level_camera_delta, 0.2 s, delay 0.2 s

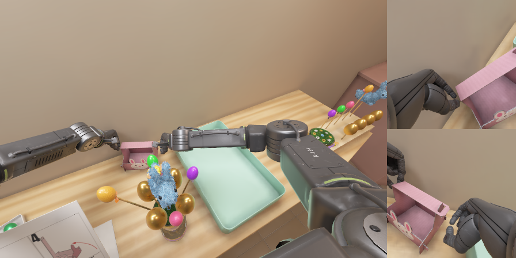R -134 576 439, -41 91 -7, -17 0 98, 0, tips 15 31 91, 16 48 92, 5 36 62, -9 33 56, -18 33 50. L -310 560 442, 12 99 1, 12 0 -99, 0, tips 13 -31 104, 13 -48 105, 5 -37 63, -8 -33 55, -18 -33 50. Base. Head -21 46. Camera 669, 0 72 70, 100 0 0

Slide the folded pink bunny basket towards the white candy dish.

R469506511499515507501t500499500i500500500m500500500r501500500l500500500 L503500500500500500500t500501500i500500500m500499500r500500500l500500500 B500500500
